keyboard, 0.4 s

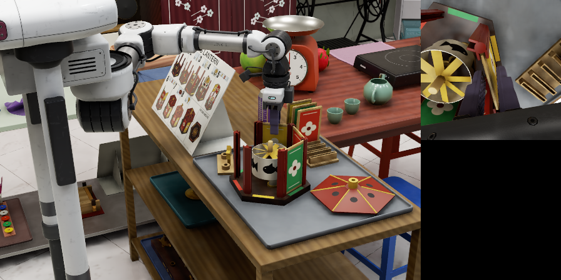R 151 755 1622, 1 100 0, 25 0 97, 16. Base. Camera 894, -1 44 90, 100 2 0

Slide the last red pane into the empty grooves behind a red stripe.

> d16 r40 w18 i1 q6
